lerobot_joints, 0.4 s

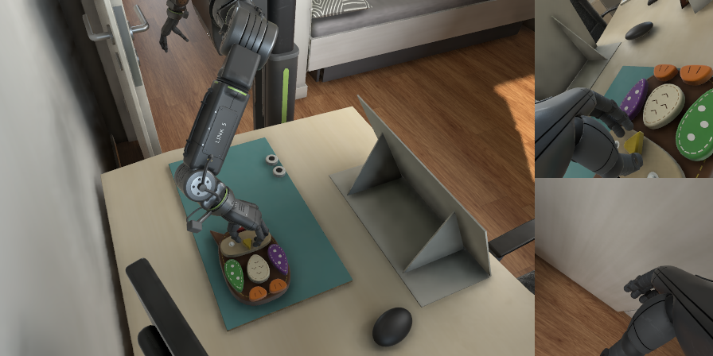R joints 82 128 -132 130 50 -31 19, 161 -427 688, -28 2 -96, 96 -1 -28, 81, tips 13 -10 103, 18 89 104, 3 90 105, -11 90 102, -24 88 86. L joints -24 117 -35 79 107 -69 138, 228 693 813, 0 0 -100, 90 -44 -1, 27, tips 12 -19 104, 20 -58 105, 5 -59 105, -8 -35 48, -18 -35 43. Torso joints 614. Base. Camera 371 1176 1571, -25 -63 -74, -93 36 0
{"right_j1.pos": 81.8, "right_j2.pos": 127.7, "right_j3.pos": -132.2, "right_j4.pos": 130.5, "right_j5.pos": 50.3, "right_j6.pos": -30.9, "right_j7.pos": 18.9, "right_grip.pos": 100, "right_thumb_x.pos": 12.5, "right_thumb_y.pos": -10.4, "right_thumb_z.pos": 103.3, "right_index_x.pos": 17.7, "right_index_y.pos": 89.0, "right_index_z.pos": 104.3, "right_middle_x.pos": 3.3, "right_middle_y.pos": 89.6, "right_middle_z.pos": 105.3, "right_ring_x.pos": -10.5, "right_ring_y.pos": 89.9, "right_ring_z.pos": 102.2, "right_little_x.pos": -23.7, "right_little_y.pos": 87.9, "right_little_z.pos": 85.8, "left_j1.pos": -23.7, "left_j2.pos": 117.2, "left_j3.pos": -35.1, "left_j4.pos": 79.4, "left_j5.pos": 106.6, "left_j6.pos": -68.6, "left_j7.pos": 137.7, "left_grip.pos": 33, "left_thumb_x.pos": 11.6, "left_thumb_y.pos": -19.3, "left_thumb_z.pos": 104.2, "left_index_x.pos": 19.7, "left_index_y.pos": -58.0, "left_index_z.pos": 105.1, "left_middle_x.pos": 4.8, "left_middle_y.pos": -58.9, "left_middle_z.pos": 105.2, "left_ring_x.pos": -8.4, "left_ring_y.pos": -34.8, "left_ring_z.pos": 47.6, "left_little_x.pos": -18.2, "left_little_y.pos": -34.8, "left_little_z.pos": 43.1, "t1.pos": 613.9, "forward.pos": 0.0, "left.pos": 0.0, "turn_left.pos": 0.0}

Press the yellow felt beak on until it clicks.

{"right_j1.pos": 81.8, "right_j2.pos": 127.6, "right_j3.pos": -132.2, "right_j4.pos": 130.5, "right_j5.pos": 50.3, "right_j6.pos": -30.9, "right_j7.pos": 18.9, "right_grip.pos": 100, "right_thumb_x.pos": 12.5, "right_thumb_y.pos": -10.3, "right_thumb_z.pos": 103.3, "right_index_x.pos": 17.8, "right_index_y.pos": 89.0, "right_index_z.pos": 104.3, "right_middle_x.pos": 3.3, "right_middle_y.pos": 89.6, "right_middle_z.pos": 105.3, "right_ring_x.pos": -10.6, "right_ring_y.pos": 89.9, "right_ring_z.pos": 102.2, "right_little_x.pos": -23.7, "right_little_y.pos": 87.8, "right_little_z.pos": 85.8, "left_j1.pos": -22.0, "left_j2.pos": 119.2, "left_j3.pos": -36.8, "left_j4.pos": 80.2, "left_j5.pos": 108.3, "left_j6.pos": -68.9, "left_j7.pos": 136.6, "left_grip.pos": 36, "left_thumb_x.pos": 12.6, "left_thumb_y.pos": -18.8, "left_thumb_z.pos": 104.2, "left_index_x.pos": 19.7, "left_index_y.pos": -60.4, "left_index_z.pos": 105.1, "left_middle_x.pos": 4.8, "left_middle_y.pos": -59.4, "left_middle_z.pos": 105.2, "left_ring_x.pos": -8.4, "left_ring_y.pos": -33.9, "left_ring_z.pos": 52.3, "left_little_x.pos": -17.9, "left_little_y.pos": -32.5, "left_little_z.pos": 49.5, "t1.pos": 613.9, "forward.pos": 0.0, "left.pos": 0.0, "turn_left.pos": 0.0}
